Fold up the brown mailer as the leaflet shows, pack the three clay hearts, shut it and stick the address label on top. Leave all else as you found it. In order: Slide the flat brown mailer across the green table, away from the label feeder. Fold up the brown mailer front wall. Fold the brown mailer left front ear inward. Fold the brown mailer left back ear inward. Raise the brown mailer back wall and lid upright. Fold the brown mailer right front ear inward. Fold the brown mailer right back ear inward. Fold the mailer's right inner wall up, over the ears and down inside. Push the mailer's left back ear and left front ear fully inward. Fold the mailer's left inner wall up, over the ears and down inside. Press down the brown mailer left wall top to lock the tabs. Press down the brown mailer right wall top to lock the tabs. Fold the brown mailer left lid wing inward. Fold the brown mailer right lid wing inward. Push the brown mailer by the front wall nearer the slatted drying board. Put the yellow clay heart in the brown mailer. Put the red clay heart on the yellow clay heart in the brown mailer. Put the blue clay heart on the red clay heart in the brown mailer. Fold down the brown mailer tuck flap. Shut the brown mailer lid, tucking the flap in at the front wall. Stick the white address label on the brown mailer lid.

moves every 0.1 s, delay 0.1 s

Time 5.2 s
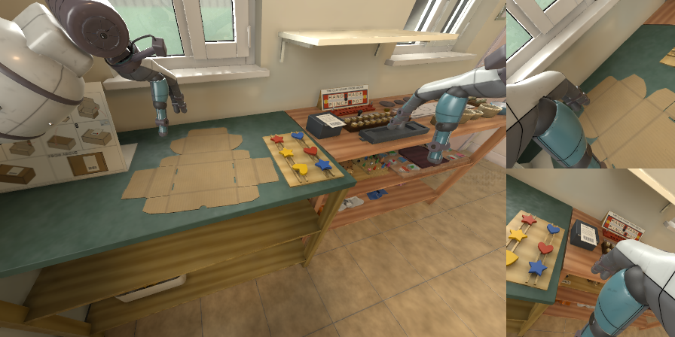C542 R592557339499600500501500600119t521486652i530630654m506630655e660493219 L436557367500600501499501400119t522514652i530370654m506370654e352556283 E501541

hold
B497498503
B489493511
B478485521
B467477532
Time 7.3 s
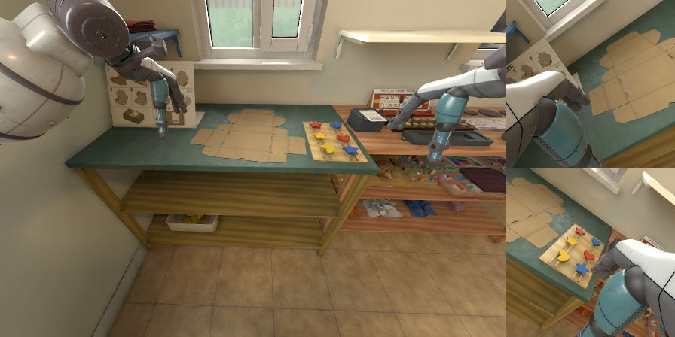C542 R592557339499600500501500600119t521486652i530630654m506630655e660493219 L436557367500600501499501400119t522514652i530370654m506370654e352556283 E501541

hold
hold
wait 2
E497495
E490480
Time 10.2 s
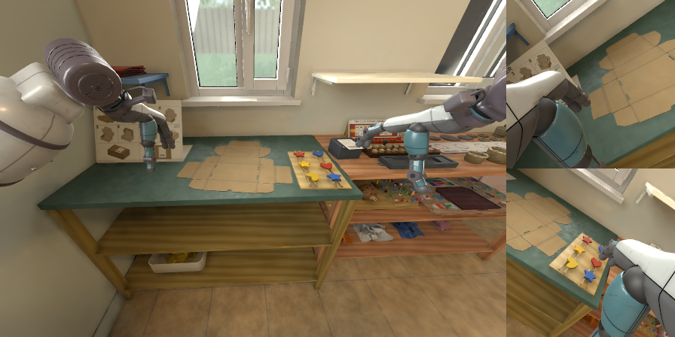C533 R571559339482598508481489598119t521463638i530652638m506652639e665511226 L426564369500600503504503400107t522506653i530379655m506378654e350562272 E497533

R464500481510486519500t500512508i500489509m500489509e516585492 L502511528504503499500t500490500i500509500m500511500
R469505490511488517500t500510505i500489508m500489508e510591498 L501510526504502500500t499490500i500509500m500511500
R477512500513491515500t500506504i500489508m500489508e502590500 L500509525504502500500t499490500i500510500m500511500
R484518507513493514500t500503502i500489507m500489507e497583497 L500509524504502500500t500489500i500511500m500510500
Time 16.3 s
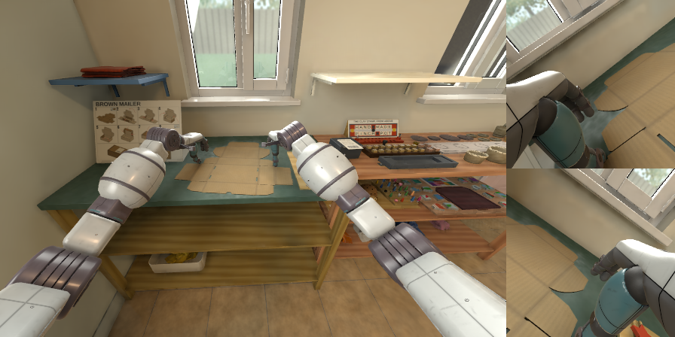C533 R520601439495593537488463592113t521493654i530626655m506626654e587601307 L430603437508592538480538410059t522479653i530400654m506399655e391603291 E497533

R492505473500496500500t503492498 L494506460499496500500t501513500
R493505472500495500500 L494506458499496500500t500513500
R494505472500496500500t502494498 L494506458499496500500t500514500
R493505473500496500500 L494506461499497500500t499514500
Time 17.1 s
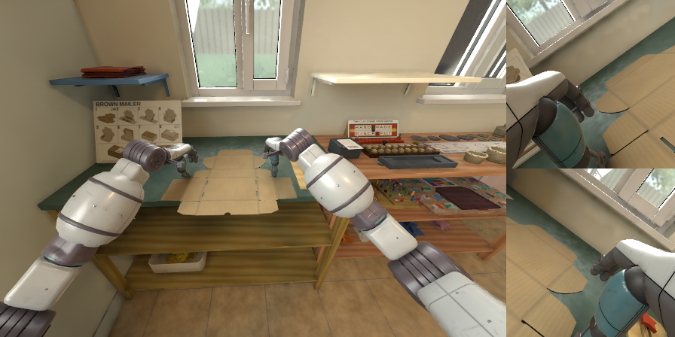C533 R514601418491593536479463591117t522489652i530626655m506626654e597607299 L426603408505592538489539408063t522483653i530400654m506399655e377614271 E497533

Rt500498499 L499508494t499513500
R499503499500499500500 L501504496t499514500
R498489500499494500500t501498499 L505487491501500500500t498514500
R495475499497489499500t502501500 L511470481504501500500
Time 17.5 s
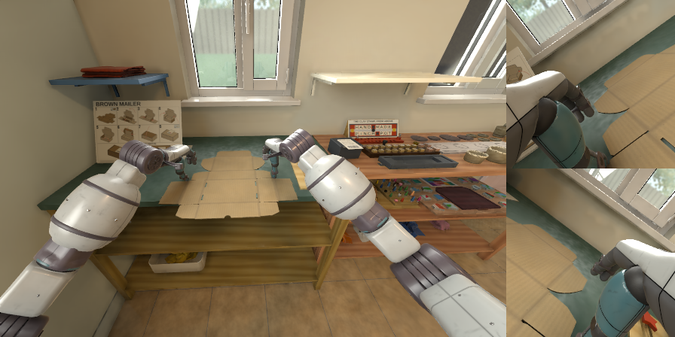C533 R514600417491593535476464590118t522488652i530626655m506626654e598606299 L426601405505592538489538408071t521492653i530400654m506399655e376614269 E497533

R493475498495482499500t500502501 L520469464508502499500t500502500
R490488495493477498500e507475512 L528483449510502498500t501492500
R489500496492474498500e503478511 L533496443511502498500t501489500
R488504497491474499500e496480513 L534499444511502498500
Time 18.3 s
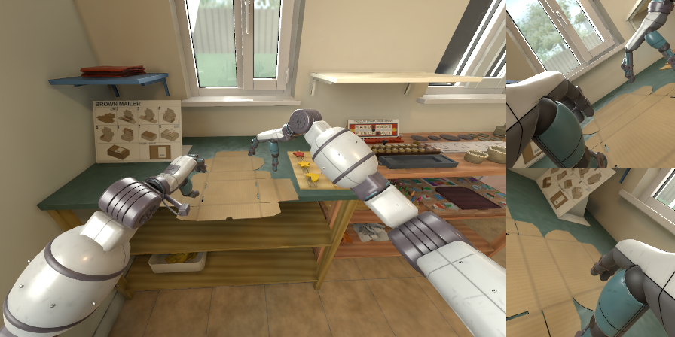C533 R504596413482598502418484556116t522490652i530626655m506626654e593589311 L453591362512575565487566426065t521485653i530400654m506399655e376632241 E497533

R486504496491474498500 L533506445511502498500e517529453
R486504497491474498500 L531514449510502498500e518528446
R486504497491474498500 L521533466506502498500
R486504496491474497500 L510548483503501499500
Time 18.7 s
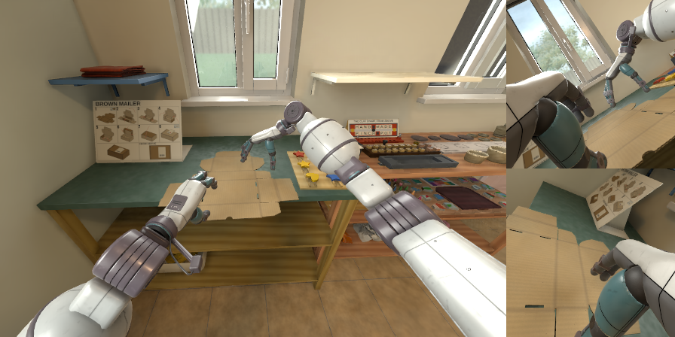C533 R499598411486598487404490527116t522490652i530626655m506626654e578580319 L463597345514567573487574434064t521484653i530400654m506399655e384644220 E497533

R486505496491474497500 L503539495
R486504497492476497500 L501517499
R491502498495485498500
R497501499498494499500
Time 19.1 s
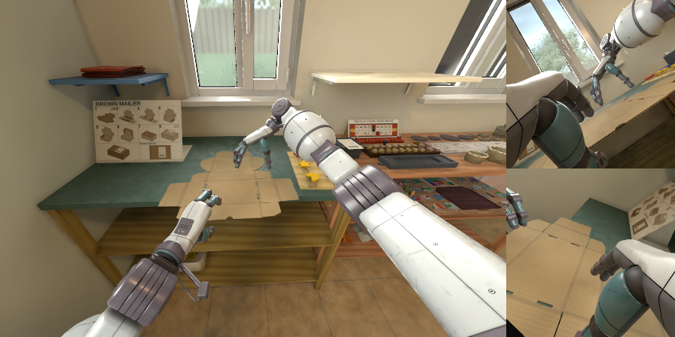C533 R494599409495596474400494496116t522490652i530626655m506626654e559567326 L464607344515566573487575435064t521484653i530400654m506399655e387647210 E497533

hold
hold
hold
hold
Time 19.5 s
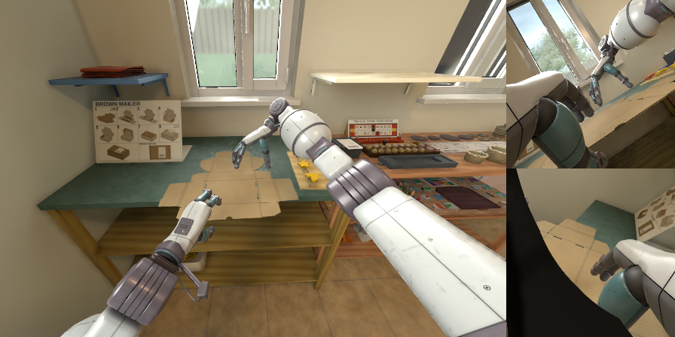C533 R494599409496596474400494495116t522490652i530626655m506626654e558566326 L464607344515566573487575435064t521484653i530400654m506399655e386646211 E497533

R499500499
R499499499 L500499499
hold
hold
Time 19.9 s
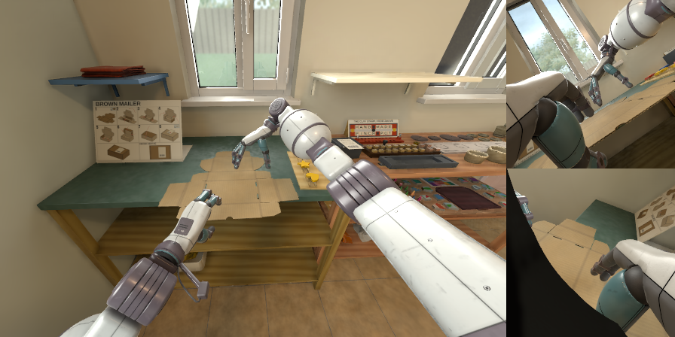C533 R494599409496596474400495495116t522490652i530626655m506626654e558567326 L464606344515566573487575435064t521484653i530400654m506399655e386646211 E497533

hold
R500513500500499500500
R499524500500498500500 L500501502
R499529500 L502504510500499500500
R499522500 L503507518500498500500
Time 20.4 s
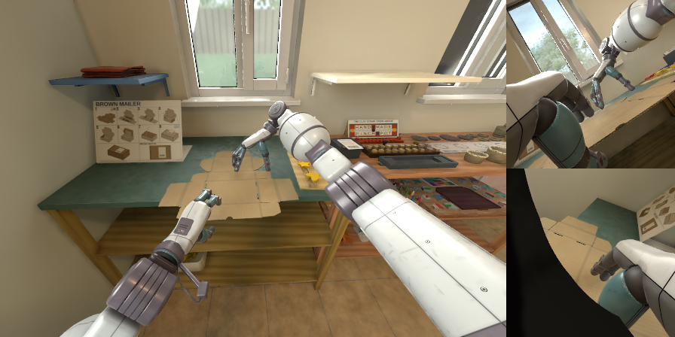C533 R494605409496596474400495494116t522490652i530626655m506626654e557569325 L464607344515567573487575435064t521484653i530400654m506399655e387647212 E497533

R501515499 L502506522
L499500524499499500500
R501515500t499500501 L499483523494500501500e499493542
Rm499501501 L500465518488500502500e494483565
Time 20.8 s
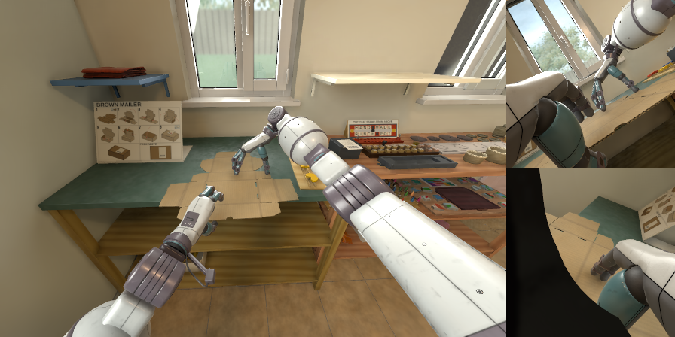C533 R494607410496597475400494494116t522489652i530626655m506626654e557570326 L464607354513567573488574434064t521485653i530400654m506399655e390647222 E497533

Rt499501500 L501457516484500503500e494474579
L501459520483500504500
Rm499502502 L501462524482501504500
L500464529481501504500t500496500
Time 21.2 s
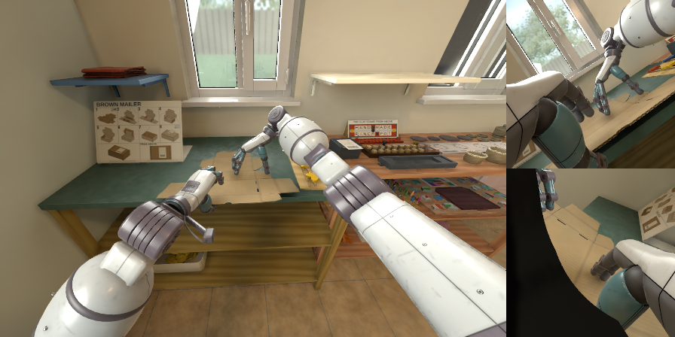C533 R494607410496597475400494494116t522490653i530626655m506626654e557570326 L465591360510582557485558420067t521487653i530400654m506399655e389635255 E497533

Rt499501500 L499465534481500504500
L499467541481500504500t500495500
L499469548480500504500
Rt499501499m498502501 L498472553480500504500
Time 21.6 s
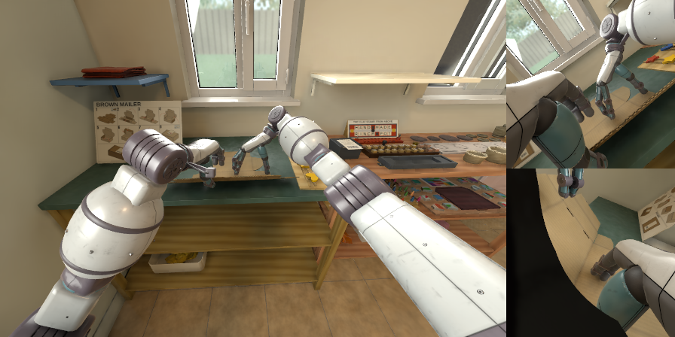C533 R494606410496597476400494494116t522490652i530626655m506626655e557570326 L464577372506594533483533407065t521485653i530400654m506399655e396615285 E497533

Rt499502500 L498476556482500503500
Rt499505501 L498484558483500503500
Rt499507502 L497492560484500503500t500497501
L497500561484500504500
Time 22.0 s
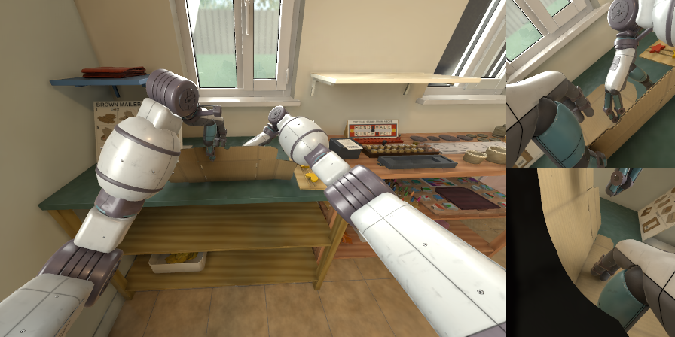C533 R494606410495597476400494494116t522490652i530626655m505626655e558570326 L463568393501600506481506402068t522488653i530400654m506399655e407594305 E497533

Rt499505501 L497506563485500503500
Rm502501501 L498509551489500503500t499486500
Rm502499501 L499508529t499484499
Rm503499501 L499506499504499500500t498482499
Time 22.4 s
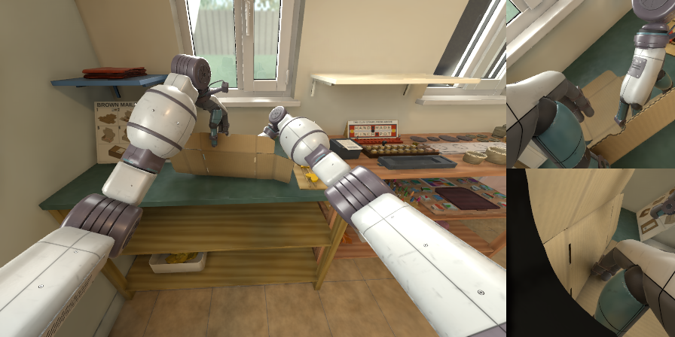C533 R494606410494597476400493495115t521492653i529626655m504628655e558571326 L462568412497599485481485403073t523493654i530400654m506399655e416577315 E497533

L500501470511499498500t498481499
Rm503498501 L502501450516500497500t499484499
L503505443518500497500t501490499
Rt500501500m502495501 L502512442518500496500t501500500e468553460
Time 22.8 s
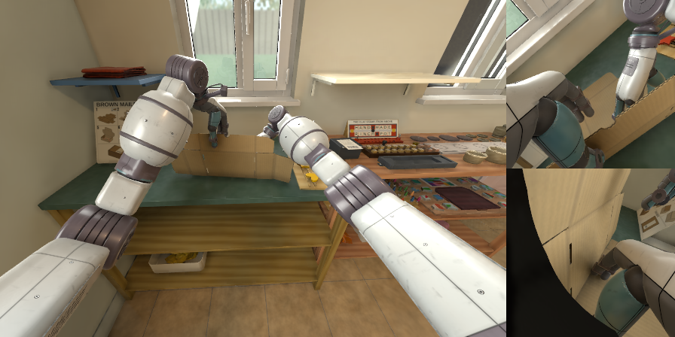C533 R494606410496597476400495494113t521495653i530626655m506630655e557570326 L462567399500600502482502402055t521475653i530400654m506399655e407594305 E497533

L501520444517500496500t501508500
Rm500495501 L501526445517500496500t501510501
L502531446518500496500t500509500
R501507499m498496501 L502528458515500496500t500504500
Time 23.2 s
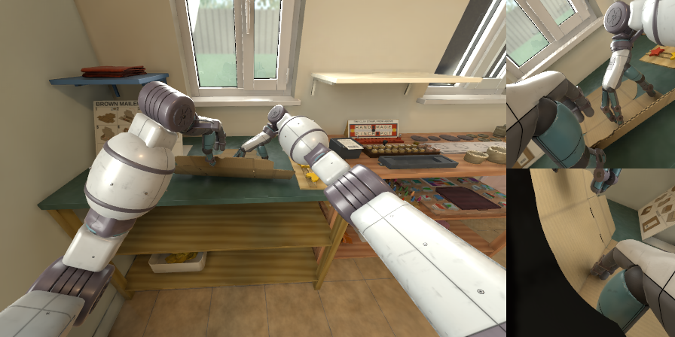C533 R494606409496597475400495494114t522492653i530626655m508628654e557570326 L464573376505596528483529406062t521482653i530400654m506399655e395616283 E497533

R501492499 L501517479t500501500
R501476498500500499500m498495501e507490501 L501513489505500499500
R499463494502500499500t500498501m499499500e514490500 L502520481510500498500
R497463485506501499500t500496500m500502499 L501530471515500497500
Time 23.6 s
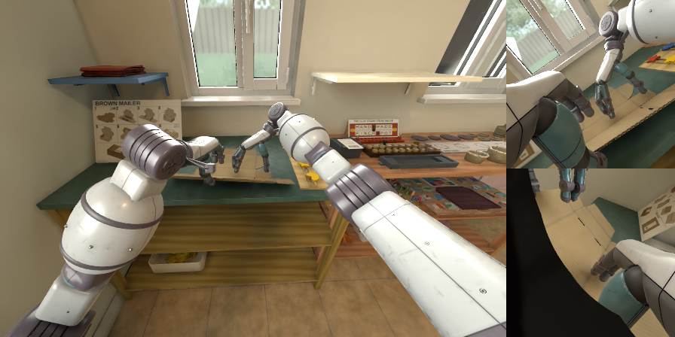C533 R494600408497597475400496494110t521495653i530626655m506623655e560567325 L464581367507591541484542411065t521485653i530400654m506399655e391626268 E497533

R493469476509502499500t500496500 L499535470516500497500
R492481470512504498500 L499537475516500497500
R492497465515504498500m500501500 L500540480517500496500
R491509462516504498500 L500541483516500496500e508532418
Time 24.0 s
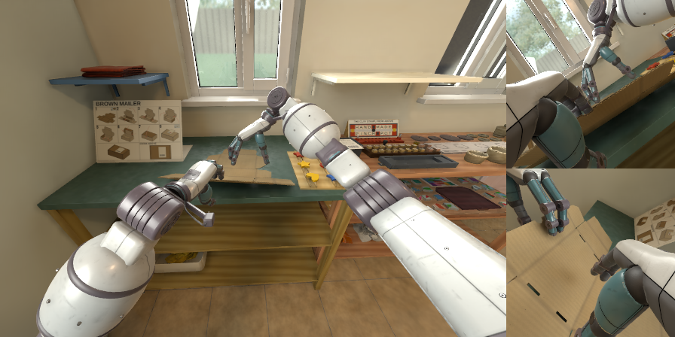C533 R491589399499600490400499498115t521490653i530626655m506626654e576577321 L464595358511579560486561422064t521485653i530400654m506399655e388641239 E497533

R490516463515504499500 L500542486514500497500e516528424
R492523470512503499500 L499533491510500499500e516519444
R495532481507502499500 L500519496505500500500e509509471
R498534492503501500500 L500506499502500500500e503503491
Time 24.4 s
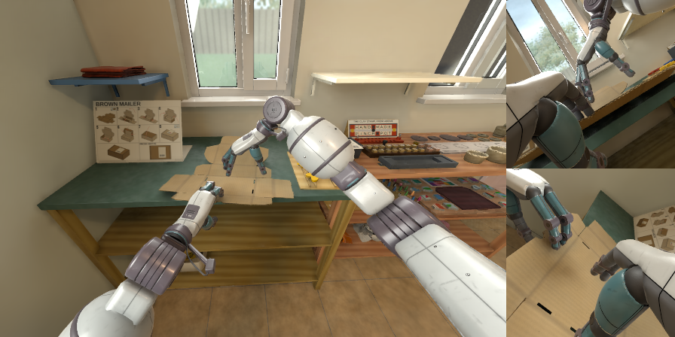C533 R488597386502599511400502503116t521490653i530626655m506626655e587589313 L464609354513567573488574434064t521485653i530400654m506399655e393649217 E497533

R499531498
R500525499
R500522500
R501521500
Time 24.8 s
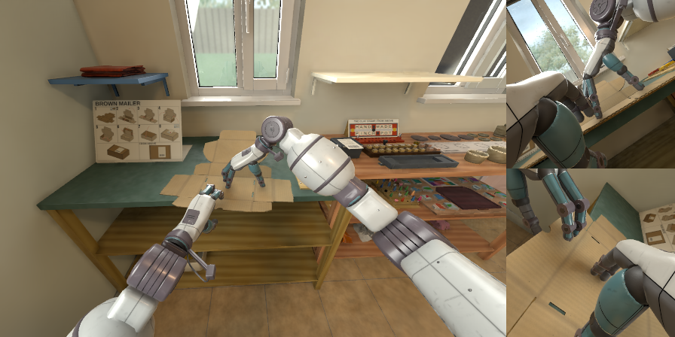C533 R487607384501599513400500503116t521490653i530626655m506626654e588595310 L464609354514566573488575435064t521485653i530400654m506399655e393649216 E497533

hold
hold
Ri502500500
Rt502500500m502500502
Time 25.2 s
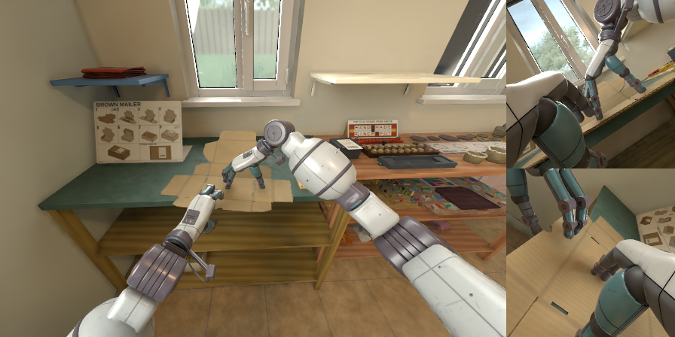C533 R487607385498599514400498504117t520490653i529626655m505626654e589596310 L464609354513566574488575435064t521485653i530400654m506399655e393650217 E497533

L500501502
hold
L500502504
Ri502500500
Rt502501501m502501502
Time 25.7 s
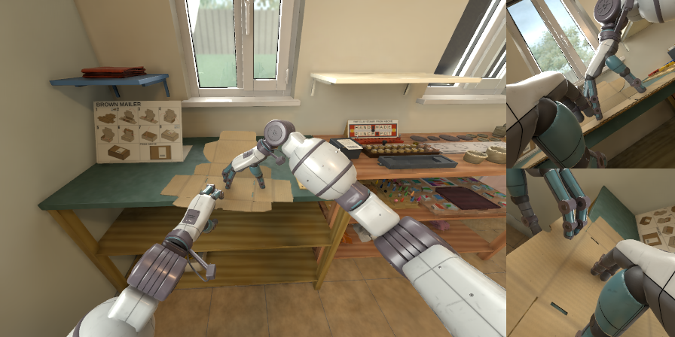C533 R487607385498599514400497504117t521489652i530626655m505626654e589596310 L464609354513566574488575435064t521485653i530400654m506399655e393650217 E497533

Rt503501501 L500502502
hold
L499501503
Rt502501500 L494498507499503500500
L489494511498505500500
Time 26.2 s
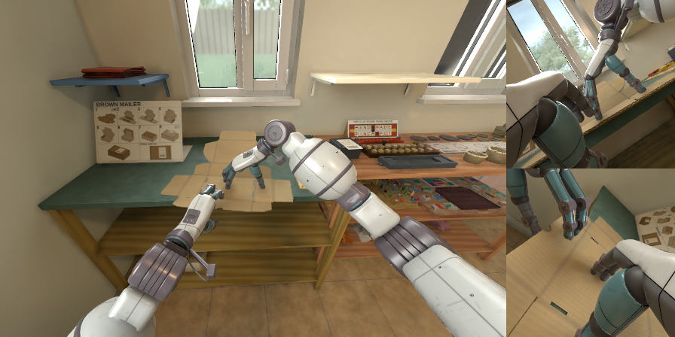C533 R487607385498599514400497504117t521489653i530626654m506626654e589596310 L464609355514566573488575435064t521485653i530400654m506399655e391649218 E497533

L485492514498507500500
L486491514498507501500
Rt503502501 L488490513497505501500
Rm501502501 L491488512495502501500
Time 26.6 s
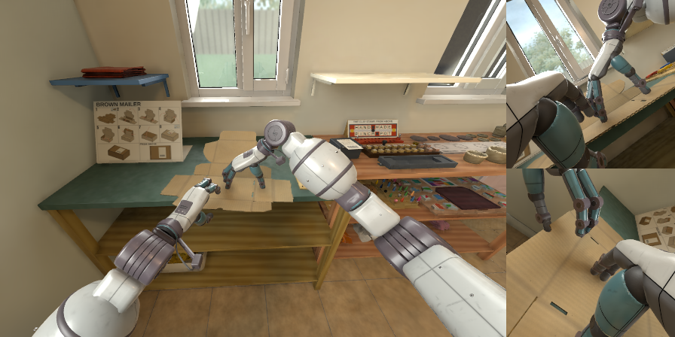C533 R487607385498599514400497504117t521489652i530626654m506626655e589596310 L459605359519568570481573434064t521485653i530400654m506399655e377639226 E497533

Rt503503500i500499500 L495485511494498501500
L499483511493496501500
Rt503504500 L501483513493495502500
Rt503505501 L501484515493495502500t499498500
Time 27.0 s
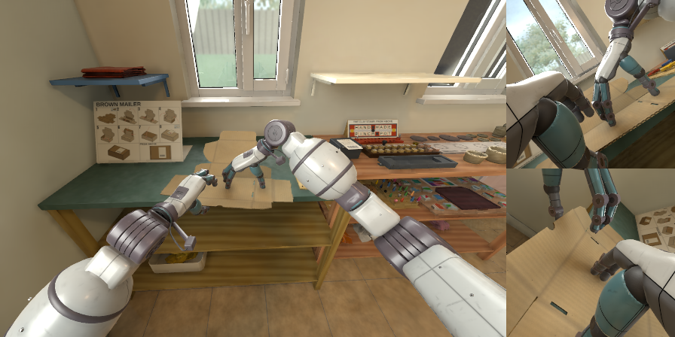C533 R487607385498599514400497504118t521489652i530627654m506626654e589596310 L457598363517574565482567428067t522487653i530400654m506399655e377635238 E497533

Rt503506502 L500486517493495502500t499496500
L500488519493495502500t500494500
Ri500498501 L500491521493495501500t500492500
L501493522493495501500t499491500
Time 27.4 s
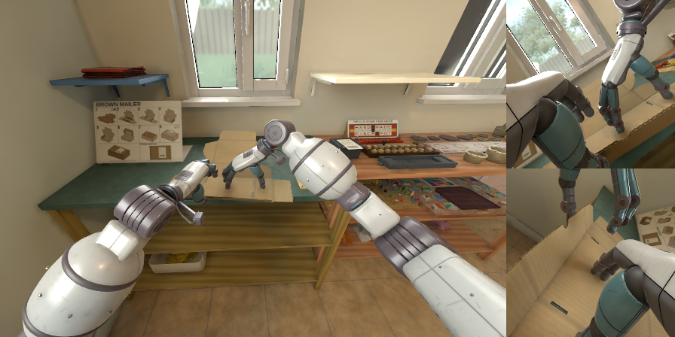C533 R487607385498599514400498504117t521490652i530627654m506627654e589596310 L457593369510581558486559421069t522489653i530400654m506399655e382632252 E497533

Rm502501502 L501497523493496501500t499490500
L501499524494496501500t499490499e510489527
L500503524495497501500t500490499
L500506523496498501500t500490499
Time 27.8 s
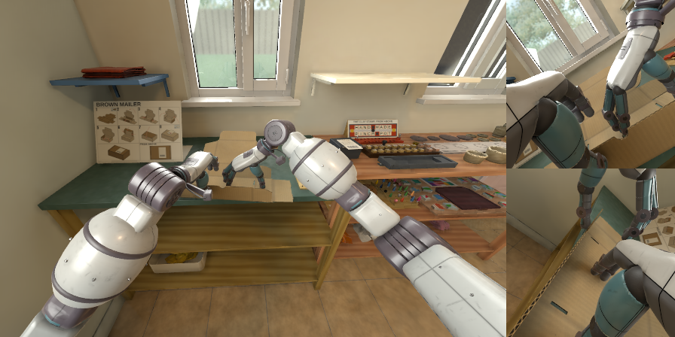C533 R487607385498599514400497504117t521490652i530626655m506627655e589596310 L458591378506586551491551414066t521486653i530400654m506399655e386628263 E497533

L500508523496498501500
Rt503505501i501498501 L501509521496498500500t500491500
L500508515497498500500
hold
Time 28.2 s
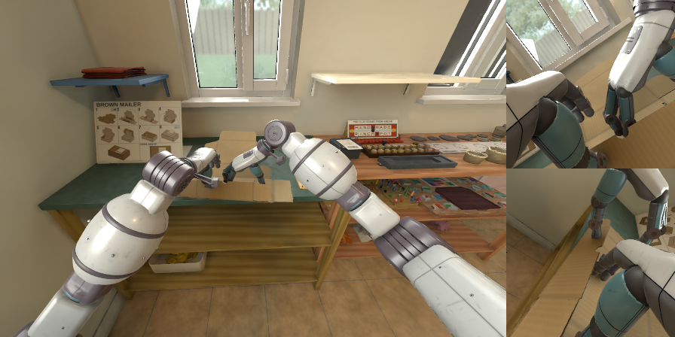C533 R487607385498599514400497504117t521490652i530626655m506627655e589596310 L458593384504589546493546412064t521484653i530400654m506399655e390626269 E497533

Rm502500501
hold
L500503502501501500500
L499498490503502500500
L497495477505503499500
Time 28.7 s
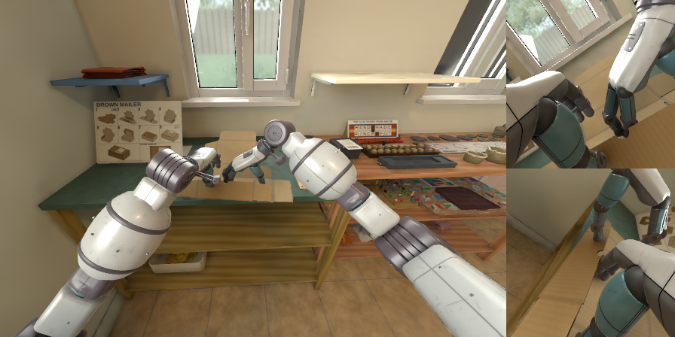C533 R487607385498599514400497504117t521489652i530626655m506627654e589596310 L458593384504589546492546412062t521482653i530400654m506399655e389627268 E497533

L496502470502503500500t500496499
L495512470496503501500
L496520471492502501500t500501500
Ri500498500 L496521474490501501500t500502500
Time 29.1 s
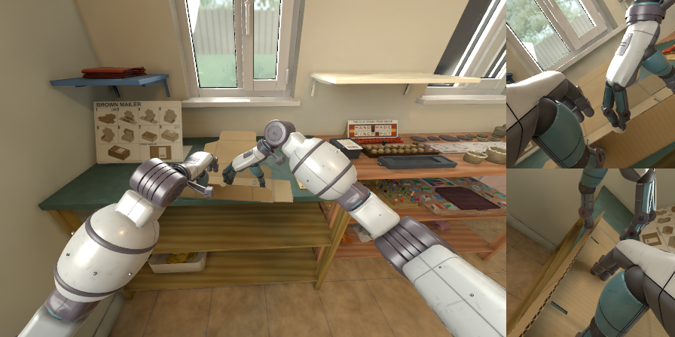C533 R487607385498599514400497504117t521489652i530626655m506627654e589596310 L456595369505589545489545411058t521478653i530400654m506399655e384629260 E497533

L498515483t500505501
Lt500505500
Ri500498500 Lt500504500
hold
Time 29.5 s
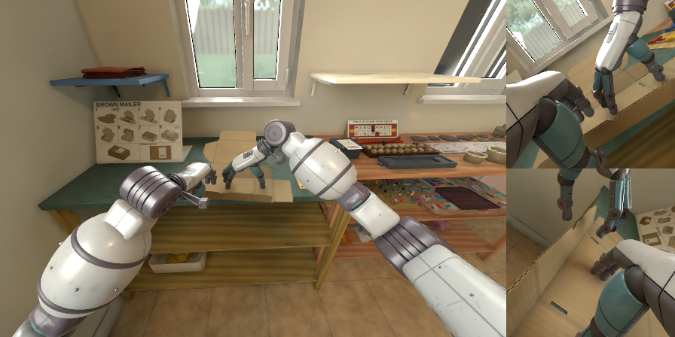C533 R487607385498599514400497504117t521489652i530627654m506626654e589596310 L456598364505592540488540409062t521483653i530400654m506399655e383629258 E497533

Ri500498501
hold
L499503502
L499504502
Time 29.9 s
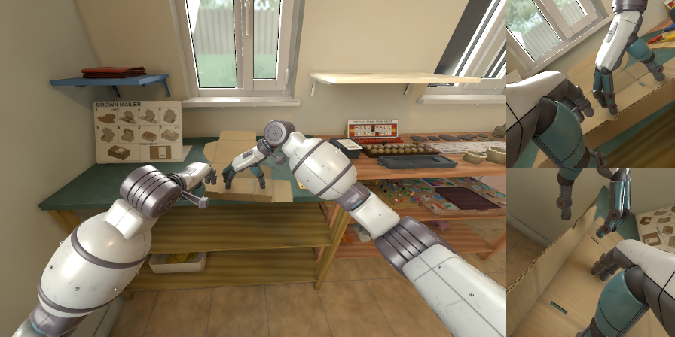C533 R487607385498599514400498504117t521489652i530626654m506627654e589596310 L456598364505592540488540409064t521484653i530400654m506399655e382629258 E497533

Ri500498501
hold
hold
hold
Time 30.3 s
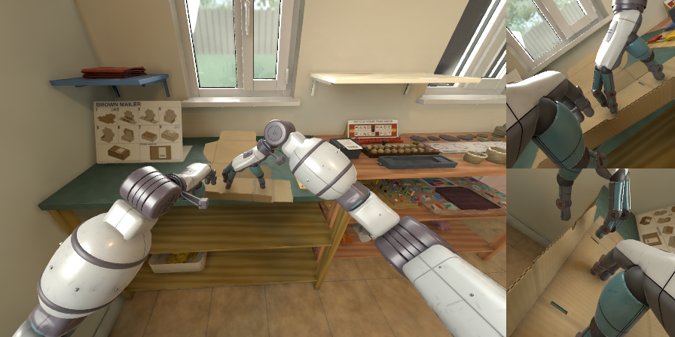C533 R487607385498599514400498504117t521489652i530626655m506627654e589596310 L456598364505592540488540409064t521484653i530400654m506399655e382629257 E497533

Ri500498500 Lt500496500i500503500m500504500
R499516501 Lt500495500i500505500m500505500
R499515501m501500502 Lt500495500i500505500m500505500
R499514500 L499503502501500500500t500496500i500505500m500505500
R500513500m501500502 Lt500497500i500505500m500505500
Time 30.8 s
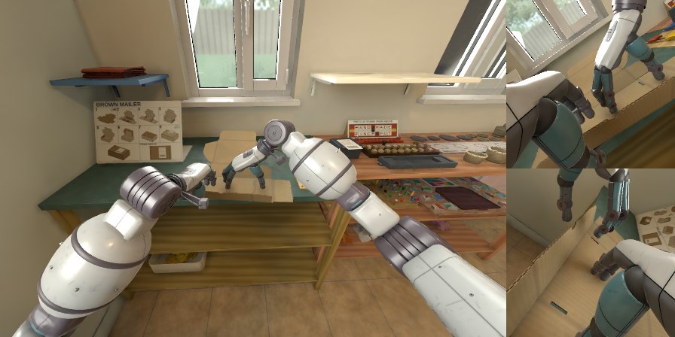C533 R487607385498599514400497503117t522489652i530626654m506626654e589596310 L456598364505592540488540409054t521479653i530405654m506405654e382629257 E497533

R500512500 L499502501501501499500t500497500i500505500m500505500
R499511501 Lt500497500i500505500m500505500
R499510501 L500502501501500500500t500497500i500504500m500505500
R499509501 L500502501t500496500i500504500m500505500
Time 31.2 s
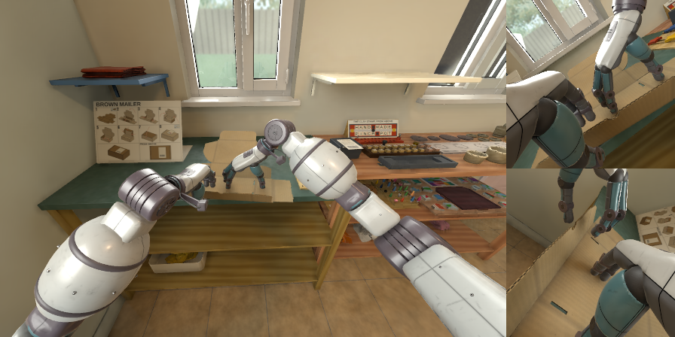C533 R487607385498599514400498503114t523491653i530625655m506626655e589596310 L456599364506591541488542410044t521475653i530412654m506411654e382630255 E497533

Rm502500501 Lt500496500i500504500m500505500e497499498
R500507500t500503500 L499501500501500500500t500496500i500504500m500505500
R500506500i500500501m501500500 Lt500496500i500504500m500505500
R499505500 L500502500501500499500t500496500i500504500m500505500
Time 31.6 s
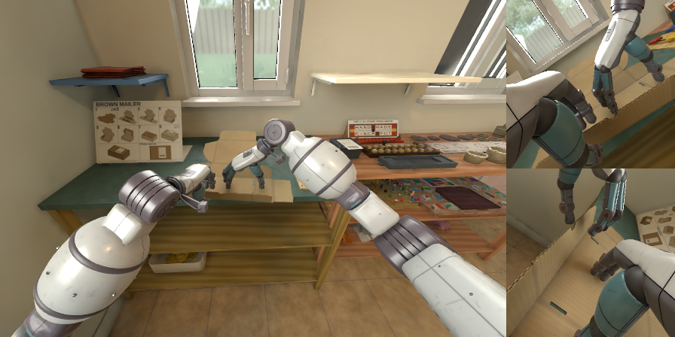C533 R488607385499599513400498504111t523494653i530625655m506626655e589595310 L456599364505590543488543410034t522471653i529417654m506418655e381630254 E497533

R499504500t499497500 Lt500496500i500504500m500505500
R500503500t498495500i500501500 Lt500496500i500505500m500505500
R500502500 L499501500501500500500t500496500i500505500m500505500
R500501500 Lt500496500i500505500m500505500
